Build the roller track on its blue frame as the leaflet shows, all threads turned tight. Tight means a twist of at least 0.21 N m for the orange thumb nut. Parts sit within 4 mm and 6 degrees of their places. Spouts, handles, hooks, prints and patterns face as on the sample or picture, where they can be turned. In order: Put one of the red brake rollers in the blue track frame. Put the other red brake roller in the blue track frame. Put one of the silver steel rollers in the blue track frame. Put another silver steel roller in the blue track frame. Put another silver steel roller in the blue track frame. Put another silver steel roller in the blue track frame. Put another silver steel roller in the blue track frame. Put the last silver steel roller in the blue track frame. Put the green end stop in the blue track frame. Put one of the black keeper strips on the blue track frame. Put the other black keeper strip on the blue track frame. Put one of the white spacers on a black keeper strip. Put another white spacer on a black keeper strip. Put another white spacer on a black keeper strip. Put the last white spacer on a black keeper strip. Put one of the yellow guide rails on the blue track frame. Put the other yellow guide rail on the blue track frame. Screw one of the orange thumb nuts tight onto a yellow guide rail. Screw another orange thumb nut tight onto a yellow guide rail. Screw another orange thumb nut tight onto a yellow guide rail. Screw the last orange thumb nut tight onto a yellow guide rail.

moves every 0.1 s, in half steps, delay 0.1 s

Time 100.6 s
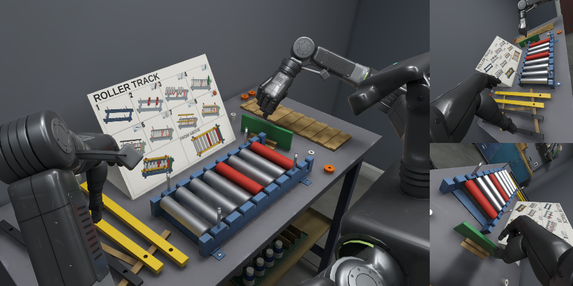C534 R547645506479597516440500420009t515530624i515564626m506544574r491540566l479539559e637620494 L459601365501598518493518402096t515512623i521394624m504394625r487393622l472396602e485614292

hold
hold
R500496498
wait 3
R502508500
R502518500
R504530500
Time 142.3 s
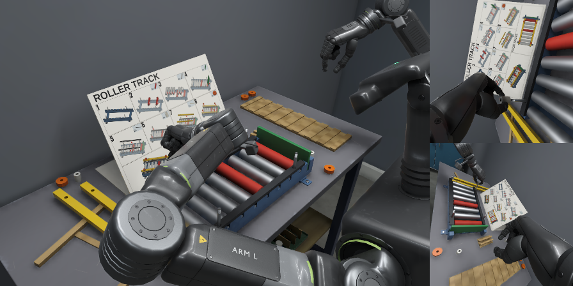C534 R587602499482598498402482489009t515530624i516564626m506543574r490540566l479539560e669613485 L478635425446584496528513405003t515465624i516439625m507455563r489457555l478458551e480594331

L486510501
L494518500
L502530498t502489497
L504544496
L502556496
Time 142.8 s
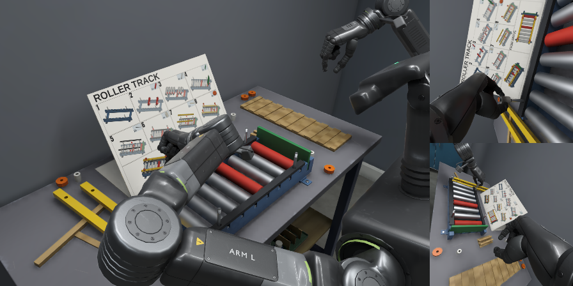C534 R587602499482598498402482489009t515530624i516564626m506543574r490540566l479539560e669613485 L476640426446584496528513405003t515465624i516439625m507455563r489457555l478458551e479596331

L500550496e494518506
L500532496t501492497i501509497
L500512498t500497499i500503499
Lt500501500i500499500
L500498498t500501500i500499500
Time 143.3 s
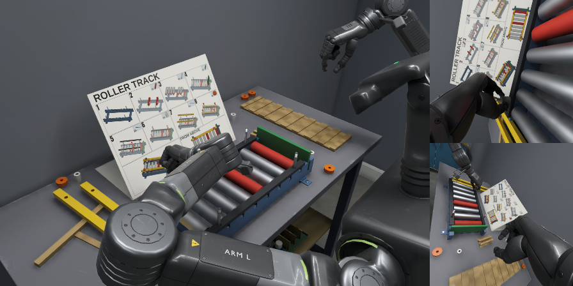C534 R587602499482598498402482489009t515530624i516564626m506543574r490540566l479539560e669612485 L476649426446584496528513405004t515466624i516438625m507455563r489457555l478458551e478600332

Lt500502500i500498500
Lt500502500i500498500
Lt500503500i500497500
Lt500504500i500498500m500501504r500501502l500501501
Lm500501506r500502506l501503503
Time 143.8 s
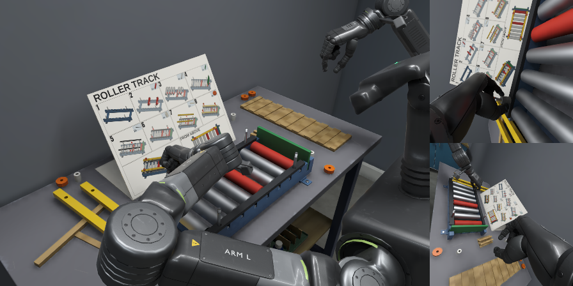C534 R587602499482598498402482489009t515530624i516564626m506543574r490540566l479539560e669612485 L476649426446584496528513405009t515469624i516435625m507455563r489457555l478458551e478600332

L500496496m500500506r500501504l500502504
L500492496t500501500m500500502r500501507l501501506
L500486498i499500500m500500502
L500472498m500500502r500501504l501500504
L500454498
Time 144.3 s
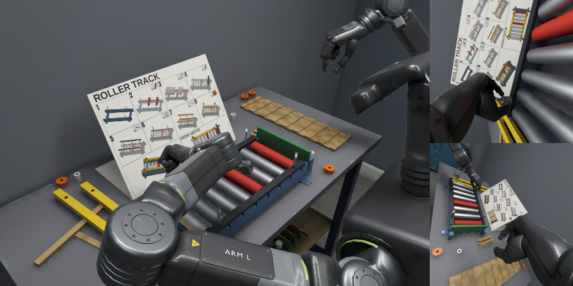C534 R587602499482598498402482489009t515530624i516564626m506543574r490540566l479539560e669612485 L476648425446584496528513405012t515472624i516434625m507456569r490459564l478460557e478599332

L490442493t500502500i500499500m499500502r500500501
L475440486500502500500m499500502r500500501
L447456479502506502500i500499500m500500502
L418488471502512504500m500500502e498522436
L395518472502516506500m500500502e496536436
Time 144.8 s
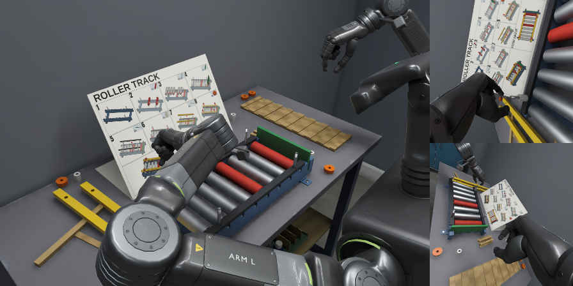C534 R587602499482598498402482489009t515530624i516564626m506543574r490540566l479539560e669612485 L472637424445584497526513404014t515474624i515432625m506456572r490460566l479460559e479597327

L387534481502520506500
L386536497504522508500
L385534507504524508500
L385530515504524508500
L384528523504524508500e493516520
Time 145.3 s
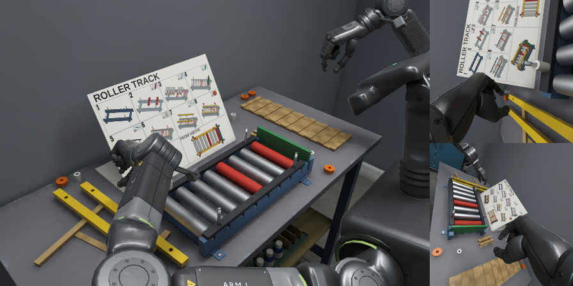C534 R587602499482598498402482489009t515530624i516564626m506543574r490540566l479539560e669613485 L445644422441581507509516402015t515474624i515432625m506457574r490460566l479460559e477606316

L388526531504524508500
L391524540503522510500
L401530552504522508500
L410532569504522508500
L431534582504520508500
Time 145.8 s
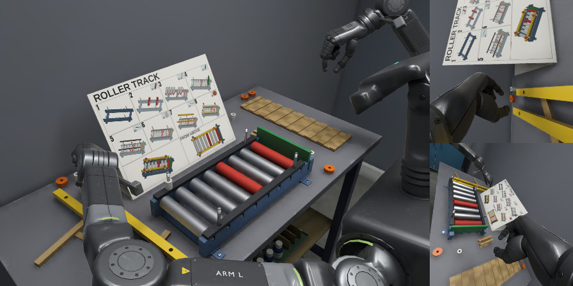C534 R587602499483598498402482489009t515530624i516564626m506543574r490540566l479539560e669612484 L418650430439576520490518402015t515474624i515432625m506457574r490460566l479460559e475611326

L459534590504518508500
L483528581504514504500
L500520560
L506510534
hold
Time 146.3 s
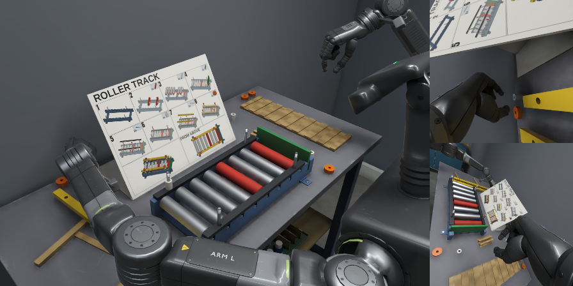C534 R587602499483598498402482489009t515530624i516564626m506543574r490540566l479539560e669612484 L407658450439573529477519405015t515474624i515432625m506457574r490460566l479460559e476625352

hold
hold
hold
L500506498
L500516496
L500530494
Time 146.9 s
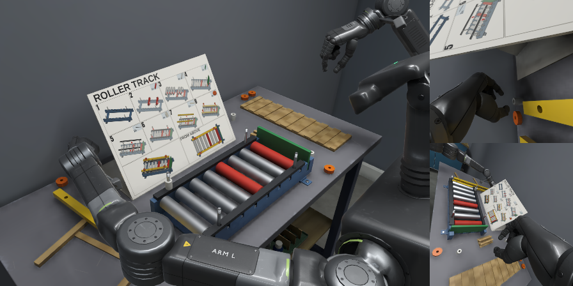C534 R587602499482598498402482489009t515530624i516564626m506543574r490540566l479539560e669612484 L408659451439573530477519405015t515474624i515432625m506457574r490460566l479460559e476625352

L500536494500500502500
L500530496
L500522496t500498500i500503500e500508504
L500510498t500496500i500505500
hold
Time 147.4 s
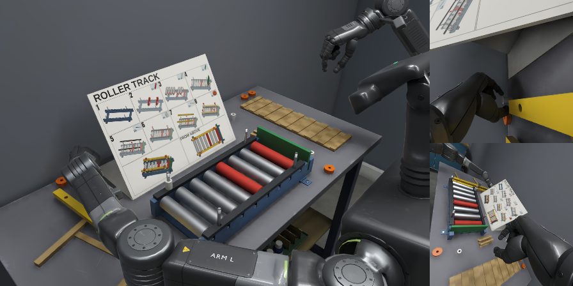C534 R587602499483598498402482489009t515530624i516564626m506543574r490540566l479539560e669613484 L407666451438573530477519405014t515474624i515432625m506457574r490460566l479460559e476629352

L502500498t500496500i500505500
Lt500497500i501505500
Lt500497500i501505500
Lt500499500
Lt500496499i500505498
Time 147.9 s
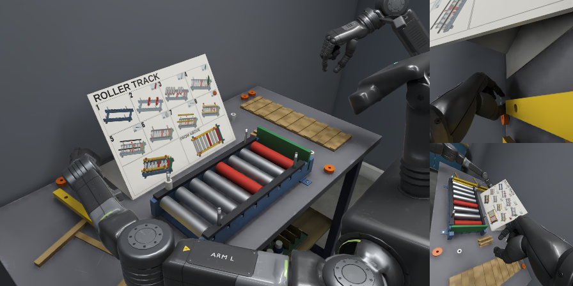C534 R587602499482598498402482489009t515530624i516564626m506543574r490540566l479539560e669613485 L407667451438573530477519405006t515469624i516439626m506457574r490460566l479460559e476629352

Lt501491498i501509497m500500497r500500497l500500498
Lt502487496i502512496
L502494498i502511496m500500497r500500497l501500497
L502488498t502487496i502512496m500500497r500500497
L503472486m500500497l501499498
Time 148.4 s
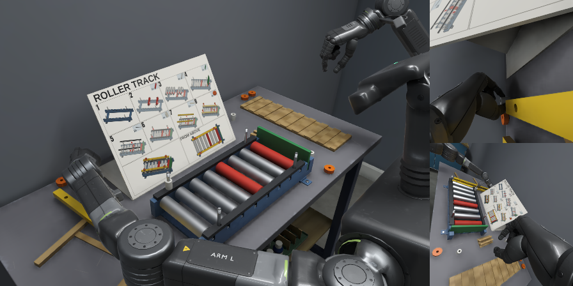C534 R587602499483598498402482489009t515530624i516564626m506543574r490540566l479539560e669613485 L407667451438573529477519405004t515468624i516441625m506456571r490460563l478460557e476629352

L508454464500496500500m500500497r500500497l500499498
L517442443500488500500
L530442432500480500500m500500497r500499497l500500498
L540450428500476500500
L550458433500476498500m500500497r500499497l500499498e504438424
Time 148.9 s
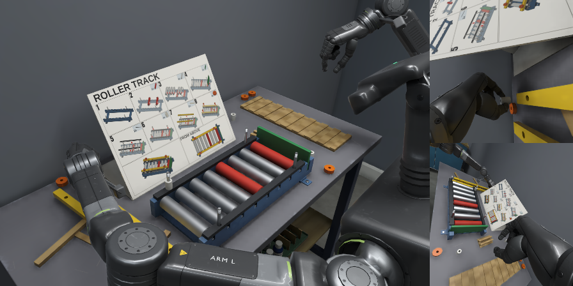C534 R587602499482598498402482489009t515530624i516564626m506543574r490540566l479539560e669613484 L410658442436572525483518403004t516468624i516441625m506456567r490459559l478459554e474618340

L556464439500474498500
L559466443500472498500m500499498r500499498l500499498
L574464442500468500500
L590462441502462500500
L603466444502458500500
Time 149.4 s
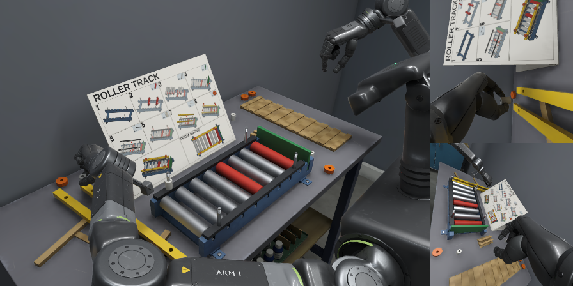C534 R587602499483598498402482489009t515530624i516564626m506543574r490540566l479539560e669613485 L424649427432573511504518402004t516468624i516441625m506455564r490458556l478458551e476609322

L607468450500456500500e504476492
L609474454500456500500e505470514
L611476456498456500500e504464530
L611478458498456498500e503464546
L611476458498456498500e507454558
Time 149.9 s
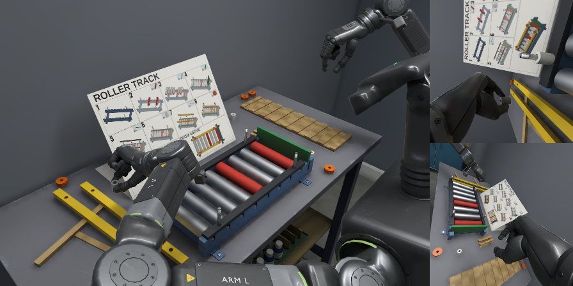C534 R587602499483598498402482489009t515530624i516564626m506543574r490540566l479539560e669613485 L451642413432572486540520411005t516468624i516441625m506455564r490458556l478458551e477603321

L613474459498456498500e516440573
L613472459498456498500e521436579
L612470463498456500500e535420586
L612468463498458500500e553402583
L612466465496462498500e574390576
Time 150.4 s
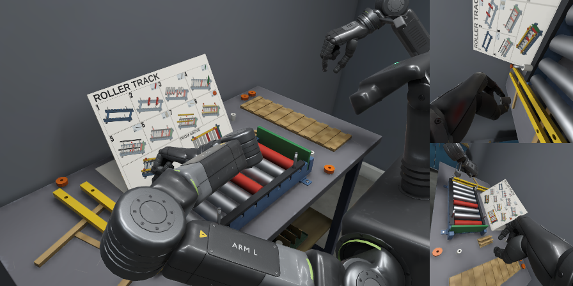C534 R587602499483598498402482489009t515530624i516564626m506543574r490540566l479539560e669613485 L478635402442573464569521431004t516468624i516441625m506455564r490458556l478458551e484586338

L614468467496464498500e590388571
L612482475496466498500e602396570
L599496484498472498500e606412564
L575508492498482498500e587438551
L546512497498490498500e552466535
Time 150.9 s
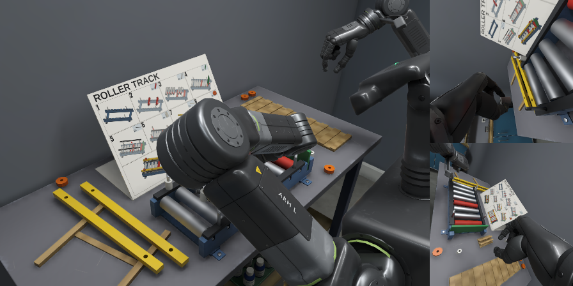C534 R587602499483598498402482489009t515530624i516564626m506543574r490540566l479539560e669613485 L501631396452572450583520449004t516468624i516441625m506455564r490458556l478458551e502566350

L520510497
hold
L502500498500500498500
hold
hold
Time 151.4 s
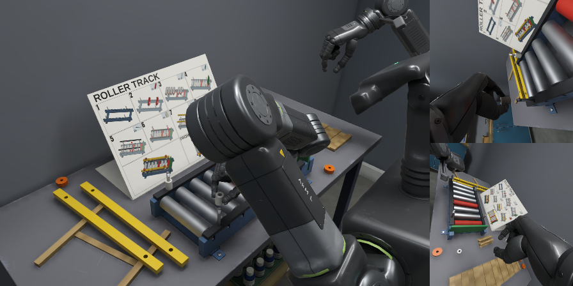C534 R587602499483598498402482489009t515530624i516564626m506543574r490540566l479539560e669613485 L507633396455572448586519452004t516468624i516441625m506455564r490458556l478458551e509562355

hold
L504502502498500498500
L508506504498500494500
L512512509496500492500
L510516507496500494500
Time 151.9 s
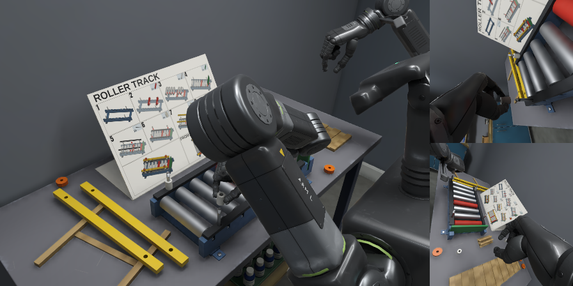C534 R587602499482598498402482489009t515530624i516564626m506543574r490540566l479539560e669613485 L508633397456573447586517452004t516468624i516441625m506455564r490458556l478458551e509563356

L502516500
L490512491
L485510485
L483510485
L492518492
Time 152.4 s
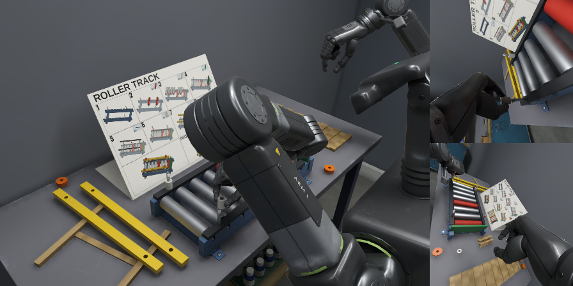C534 R587602499482598498402482489009t515530624i516564626m506543574r490540566l479539560e669613485 L508637397458573446587514452004t516468624i516441625m506455564r490458556l478458551e507564358

L500528498
L504546500
L502554500
L502548498
L500532496t501490497i501509497m500500499r500499500
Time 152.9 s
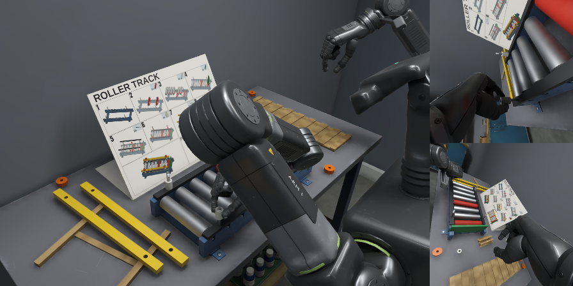C534 R587602499482598498402482489009t515530624i516564626m506543574r490540566l479539560e669613485 L507645396458573446586514452004t516468624i516441625m506455564r490458556l478458551e505568362

L500514496t500497499i500503499
Lt500501500i500499500m500500501r500501500
L500498498t500501500i500499500m500500501r500501500
L500496498500500498500t500502500i500498500
Lt500502500i500498500
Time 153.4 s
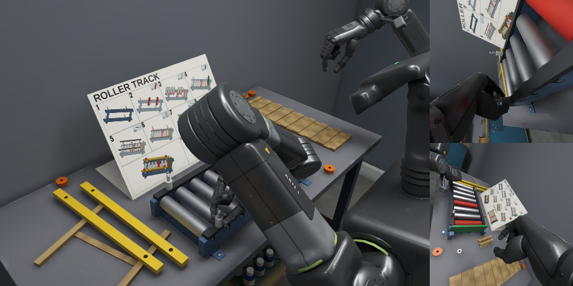C534 R587602499482598498402482489009t515530624i516564626m506543574r490540566l479539560e669613485 L507650396458573446586514452007t515469624i516439625m506455564r490458556l478458551e505570365

Lt500503500i500497500
Li500496500m500500502r500501502l500501501
Li499497500m500501505r500501504l501502505
Li499498500m500500504l500501504
L500500498m500501506r500501506l501502504
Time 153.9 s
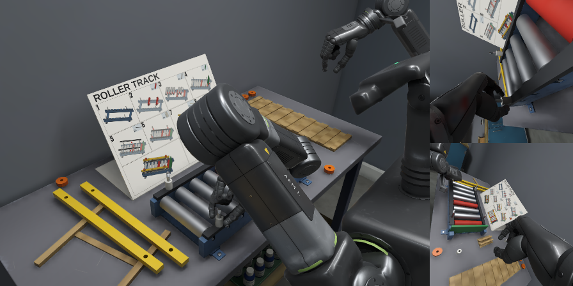C534 R587602499482598498402482489009t515530624i516564626m506543574r490540566l479539560e669613485 L508650396459573446587513452012t515472624i516435625m507455566r490459558l478460552e505570365

Lm500501505l501501504
Lr500500504l501501504
Lm500500502r500500502
Lm500500502r500500502
hold
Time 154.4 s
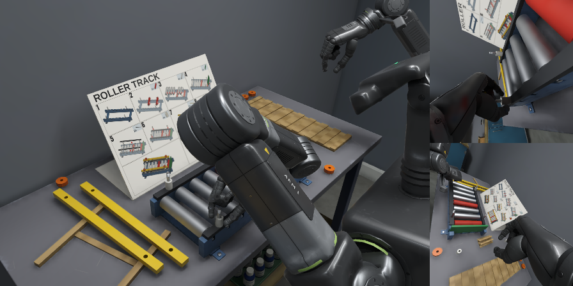C534 R587602499482598498402482489009t515530624i516564626m506543574r490540566l479539560e669613485 L508650396459573446587513452012t515473624i515434625m507457574r490460565l479461559e505570365

R496500500500502500500t500496500i499504499 L498498496
R486506505500504500500 L498496496
R469520516500510498500 L498492496
R448536529500516496500 L500486498
R431552542498522494500 L500472498e511484487
R419560549498528494500 L500456498
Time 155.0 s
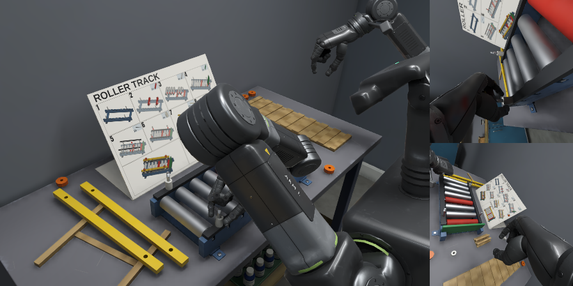C534 R578608505485599499401485499015t515526624i515567625m506543574r490540566l479539560e665613487 L507647396459573446587513452012t515473624i515434625m507457574r490460566l479461559e505569363

R415564551498532494500 L496438494502504498500
R413564551500534494500e451498517 L487430487504512494500
R413562551500536494500e445496517 L471428476509522488500
R411564551500536494500e437496516 L458436467511530483500
R411564551498538494500e429500516 L450446461511534481500
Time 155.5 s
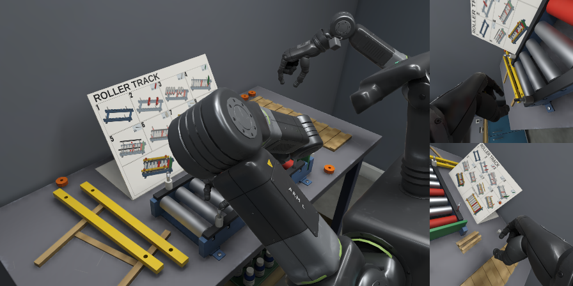C534 R558625518491600501404491526015t515526624i515568625m506543574r490540566l479539560e652613491 L503633393458578455581510442012t515473624i515434625m507457574r490460566l479461559e501565341

R411564553498538494500e423502513 L448452461513536481500
R413566555498538494500e415502511 L452456463513538481500e445584352
R415568555500536494500e409504507 L452460463513538479500e446610367
R415568553500536494500e404506502 L450462463511536481500e457616383
R417570551500534494500e396510498 L448466463511536481500e474612398
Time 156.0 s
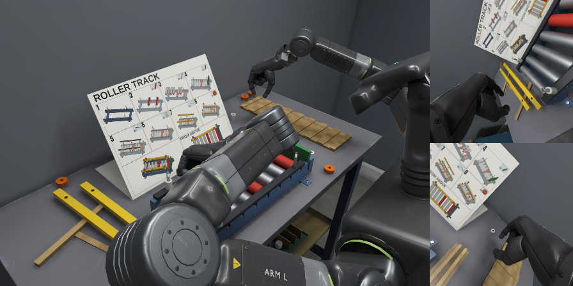C534 R539639530496600501414496551015t515526624i515568625m506543574r490540566l479539560e636613493 L492623386461588474563505422012t515473624i515434625m507457574r490460566l479461559e490579312

R421568549498530496500e394514492 L450464465511536481500e487602411
R429566546500526496500 L452466465513536479500e503586422
R446558535500520498500 L452466463513536481500
R467544522502512498500 L452466465513538481500
R485524511 L452466465511538481500
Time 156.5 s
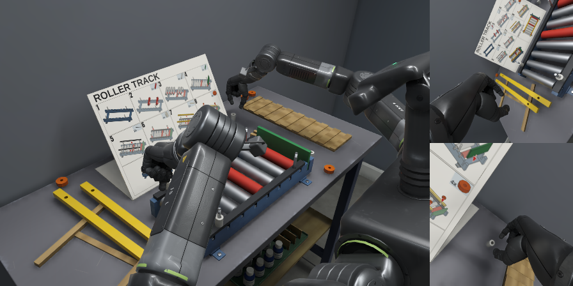C534 R522656541500600500427500568015t515526624i515568625m506543574r490540566l479539560e612616491 L480616379471596494538506408012t515473624i515434625m507457574r490460566l479461559e488603291

R496512504 L452464465511536481500
L448464465511536481500
L444462465513536481500
R502496500 L444464465511536481500
L444464463511534483500
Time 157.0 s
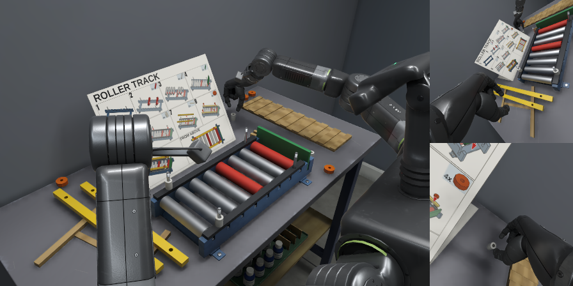C534 R521658542500600501428500569015t515526624i515568625m506543574r490540566l479539560e609618490 L467608371489599511510512401012t515473624i515434625m507457574r490460566l479461559e490611285

L452468467509528486500
L465474476507520490500
L481484487502512494500
hold
hold
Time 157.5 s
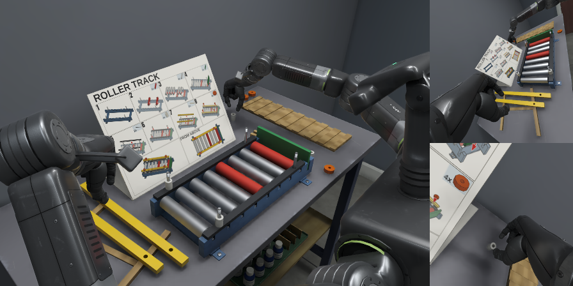C534 R521658542500600501428500569015t515526624i515568625m506543574r490540566l479539560e609618490 L458602365501598517493517402012t515473624i515434625m507457574r490460566l479461559e488609288

hold
hold
hold
L504496502
L506496502
hold
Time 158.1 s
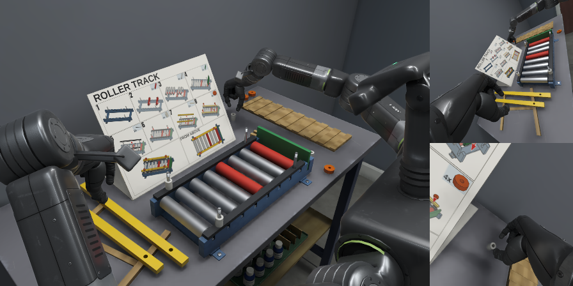C534 R521658542500600501428500569015t515526624i515568625m506543574r490540566l479539560e609618490 L458602366501599517493517402012t515473624i515434625m507457574r490460566l479461559e488609288

hold
hold
R502506498
R502516498
R504530500
R504536500498502500500
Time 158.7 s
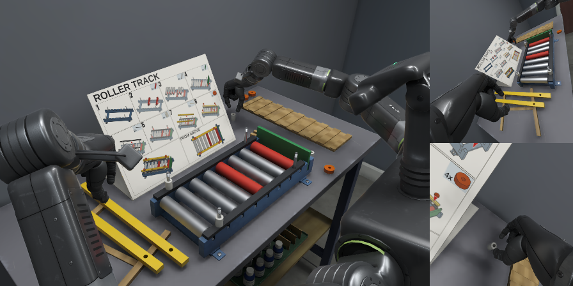C534 R521659542500600501428500569015t515526624i515568625m506543574r490540566l479539560e609618491 L458602366501599517493517402012t515473624i515434625m507457574r490460566l479461559e488609288

R504534498
R502522498t500503500i500499500
R502512500t500506500i500496500
hold
R502502500t500505500i500496500
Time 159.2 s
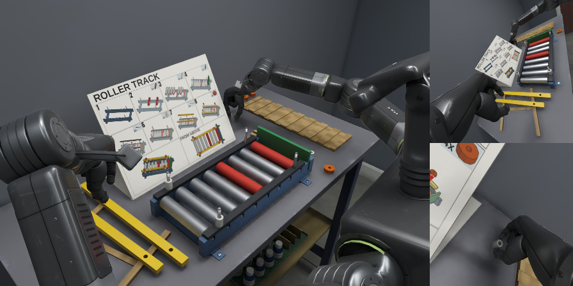C534 R521666542500600500428500570012t515528624i515566625m506543574r490540566l479539560e610622491 L458602366501599517493517402012t515473624i515434625m507457574r490460566l479461559e488609288

R502500498t500504500i500496500
Rt500504500i500496500
Rt500502499i500498499
R504500500t500506498i501494498m500500498r500500498l500500499
Rt501511496i502489496m500500497r500500497l501500497
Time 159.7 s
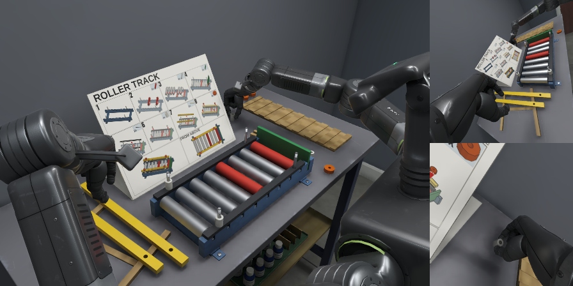C534 R521667542500600500428500570005t515533625i515563626m506543574r490540566l479539560e610622491 L458602366501599517493517402012t515473624i515434625m507457574r490460566l479461559e488609288

Rt501512496m500500497
Ri502489497m500500497r500500497l501501497
R502496500m500500497r500500497
R502490500m500500497l500500498
R502480498m500500497r500500497l500500498
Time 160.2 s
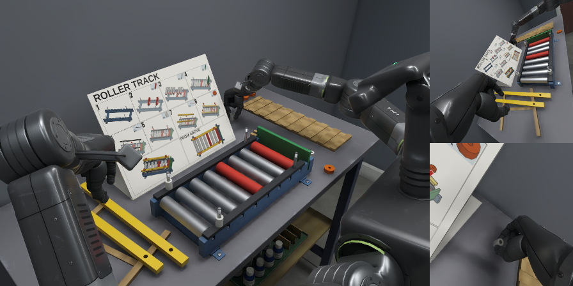C534 R521667542500600500428500570003t516535624i516562625m506543570r490540562l479540556e610622491 L458602366501599517493517402012t515473624i515434625m507457574r490460566l479461559e488609288

R502454496
R505430490i501488496m500500497r500501497l500501498
R506408474e508454496
R507400452m500500497l500501498e516448497
R510404428m500501498r499501499e524450499
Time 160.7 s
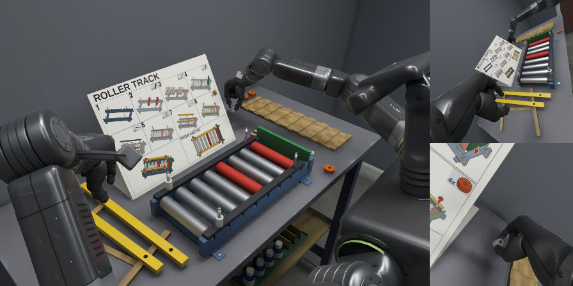C534 R521655540500600500428500570003t516535624i515562625m506544566r491541558l479541553e610617491 L458602366501599517493517402012t515473624i515434625m507457574r490460566l479461559e488609288

R511418411e530460500
R514436399e532466500 Le502496498
R514448391m500501499r500501499l500501499e526472500
R515458387e524474497
R515468383e516478497
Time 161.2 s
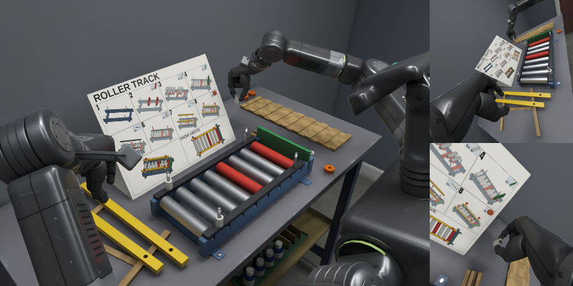C534 R523637519500600500428500570004t516535624i515562625m507545563r490542557l478541551e618606491 L458602366501598517493517402012t515473624i515434625m507457574r490460566l479461559e488609288

R515472381e510474495
R515478381
R515482387
R512490399
R510502426
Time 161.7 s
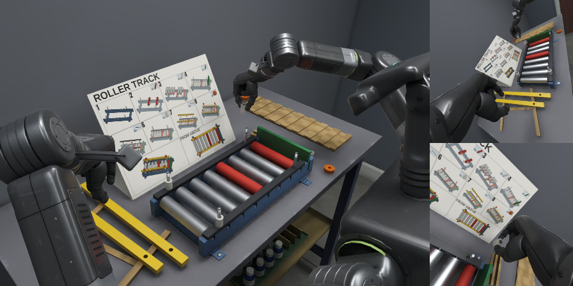C534 R526630488500600501428500570004t516535624i515562625m507545563r490542556l478542551e620600489 L458602366501599517493517402012t515473624i515434625m507457574r490460566l479461559e488609288

R508510458
R505510482
hold
hold
hold
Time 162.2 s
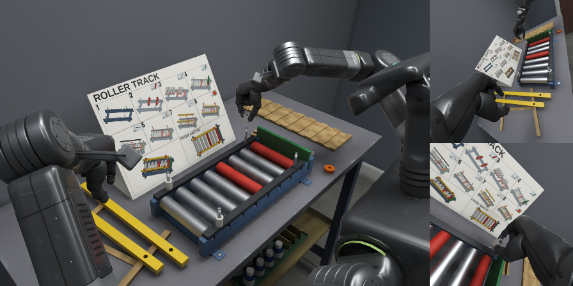C534 R527632480500600500428500570004t516535624i515562625m507545563r490542556l478542551e619600489 L458602366501599517493517402012t515473624i515434625m507457574r490460566l479461559e488609288

R504500496502498502500
R504506494502500504500
R506512492504500504500
R506516492504500504500
R504516496
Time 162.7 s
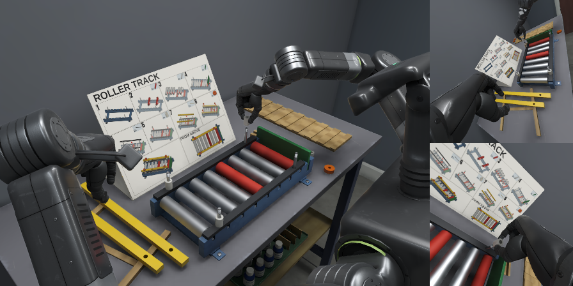C534 R528634479498600502428498569004t516535624i515562625m507545563r490542556l478542551e620601489 L458602366501599517493517402012t515473624i515434625m507457574r490460566l479461559e488609288

R504512502500500502500
R504510506
R504510506e502500500
R502518502t500510497r500501500
R502528498
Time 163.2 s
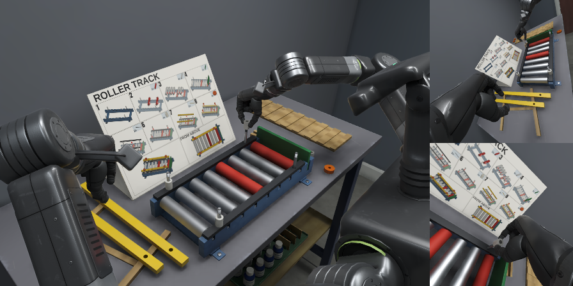C534 R528638480497600502428497569004t516535624i515562625m507545563r490542556l478542551e621603490 L458602366501599517493517402012t515473624i515434625m507457574r490460566l479461559e488609288

R502544498
R504556500
R504550500
R504532500t500507498i502491497
R502512500t500502499i501497499
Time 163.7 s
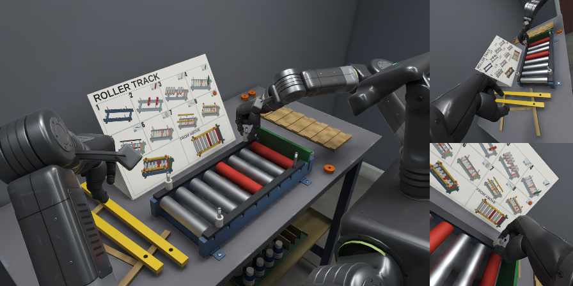C534 R528648480497600502428497569004t516534624i515562625m507545563r490543556l478542551e621607491 L458602366501599517493517402012t515473624i515434625m507457574r490460566l479461559e488609288

R502502500t500499500i500501500
Rt500499500i499502500
Rt500499500i499502500
Rt500498500i500502500
hold
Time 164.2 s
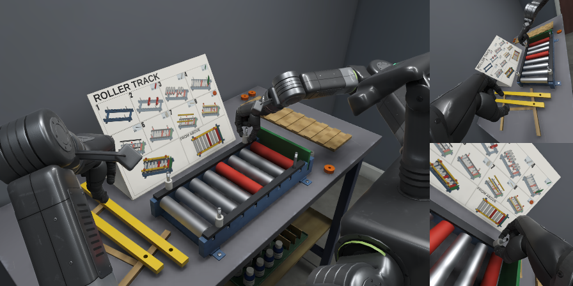C534 R528649480497600502428497569008t516532624i515564625m507545563r490543556l478542551e621608492 L458602366501599517493517402012t515473624i515434625m507457574r490460566l479461559e488609288

Rt500497500m500500502r500499502l500499501
Rt500497500m500499506r500500504l501497503
Rr500499504l500499504
R504498500t500498500m500499506r500497504l500499503
Rm500501504r500498504l501499505
Rm500500502r500499505
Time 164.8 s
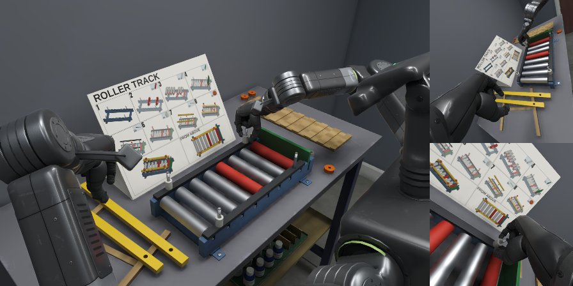C534 R528649480497600502428497569012t515528624i515566625m507544569r490541561l478540554e621608492 L458602366501599517493517402012t515473624i515434625m507457574r490460566l479461559e488609288

Rm499500503l501500504
Rm499500503
Rm499500504
Rm500500503
R504496500m500499503
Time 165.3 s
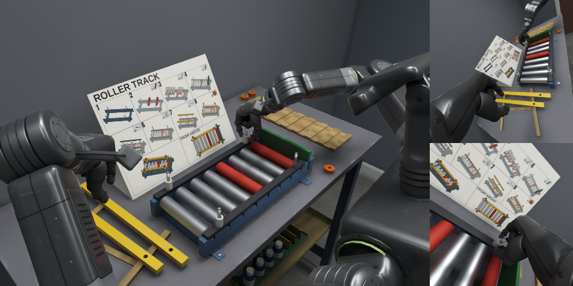C534 R528649480497600502428497569012t515528624i516566625m506544574r490540566l479539559e621608492 L458602366501599517493517402012t515473624i515434625m507457574r490460566l479461559e488609288

R504492500
R502486500m500500501
R502476500m500500499
R502460500e496478494
R508446500500498500500t500498500i500502500m500500499e504474494
